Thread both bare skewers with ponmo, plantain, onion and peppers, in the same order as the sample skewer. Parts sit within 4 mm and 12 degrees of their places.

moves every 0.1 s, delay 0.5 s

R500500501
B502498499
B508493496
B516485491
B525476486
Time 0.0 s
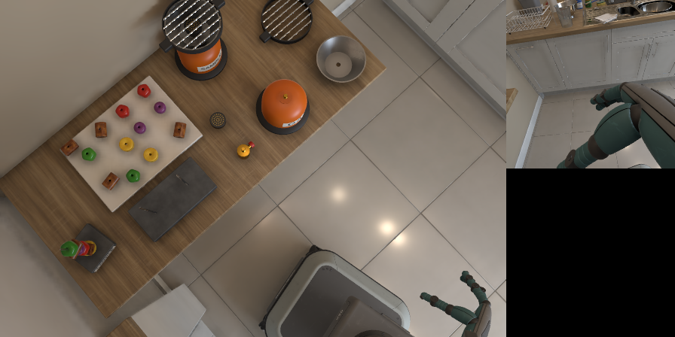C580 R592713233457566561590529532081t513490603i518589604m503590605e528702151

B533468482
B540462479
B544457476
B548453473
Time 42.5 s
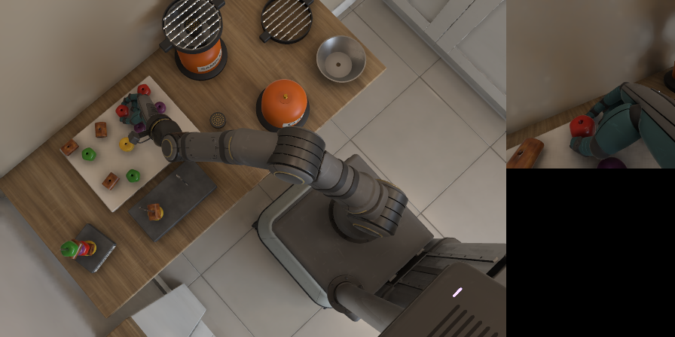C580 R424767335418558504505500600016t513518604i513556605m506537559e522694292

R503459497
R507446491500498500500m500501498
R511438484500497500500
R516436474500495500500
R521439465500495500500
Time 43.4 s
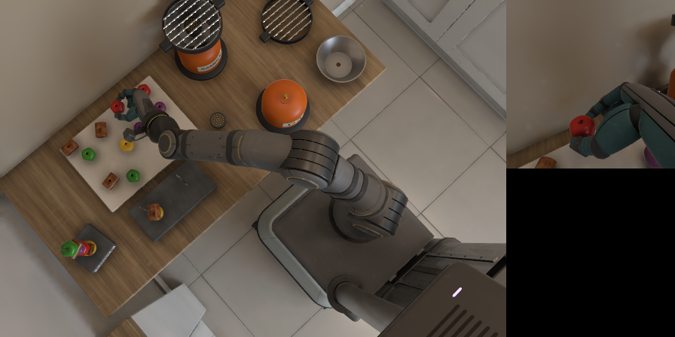C580 R425752333418558504504499600016t513518604i513556605m506538553e529687289

R536473440499493499500
R536478437499493499500
R537482436499493500500
R537486436500493500500
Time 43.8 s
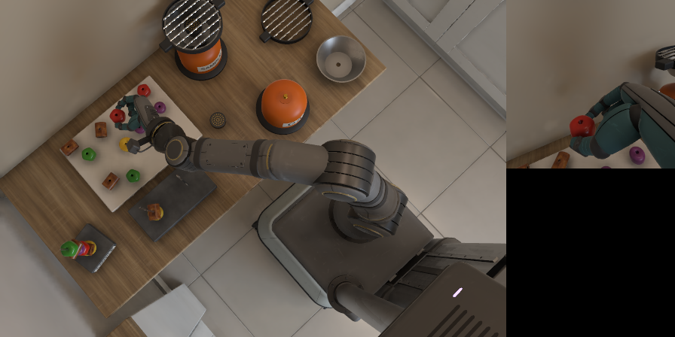C580 R432735321418557499499499600016t513518604i513556605m506538553e542677282

R537490437
R535493442500496499500
R529495453
R521496465
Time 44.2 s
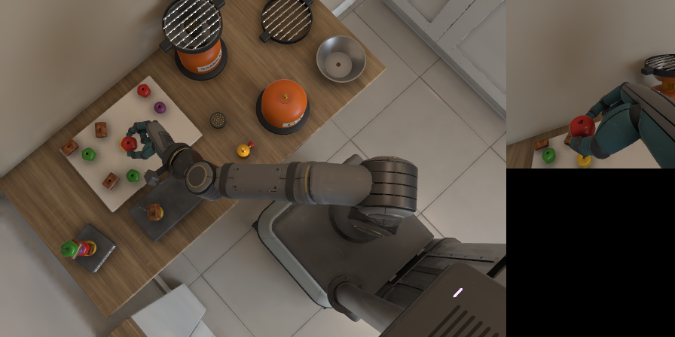C580 R442725303419558493491500600016t513518604i513556605m506538553e556672274

R513498479
hold
hold
hold
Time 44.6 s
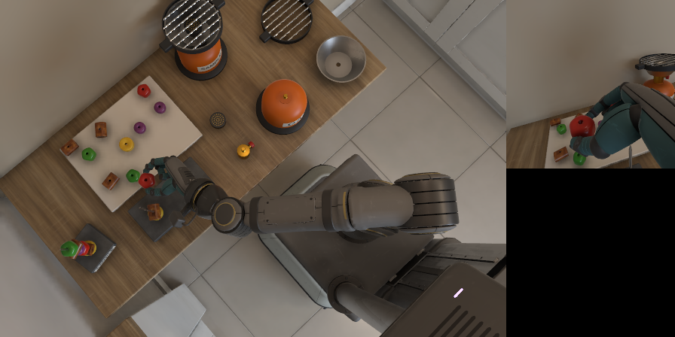C580 R454721281419558488485499599016t513518604i513556605m506538553e572671267

R500499501
hold
R499499501
R494499500
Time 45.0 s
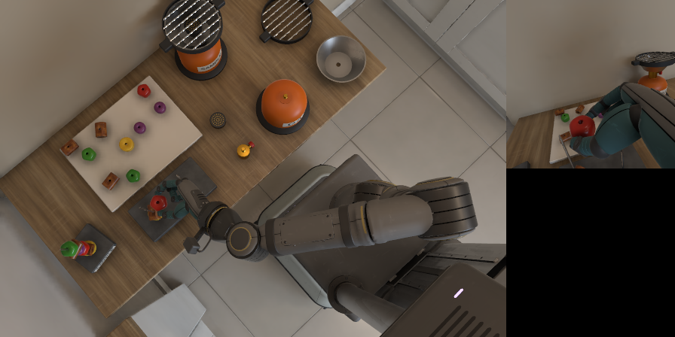C580 R458721274420558488484500599016t513518604i513556605m506538553e574671267

R488500500
R481500499
R476501498
R475502498
R477503498
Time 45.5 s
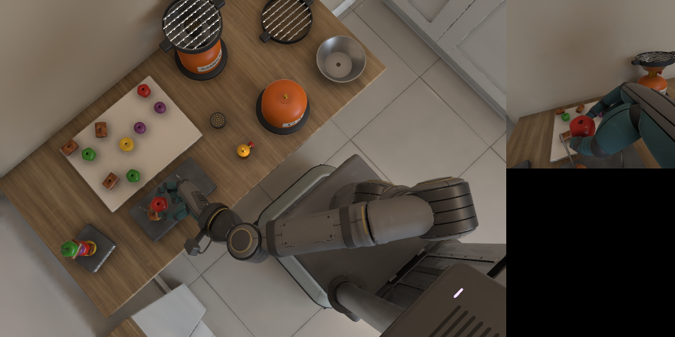C580 R458721274420558487484500599016t513518604i513556605m506538553e574671267

R482503499
R488503499
R493504500500499501500
R497505500
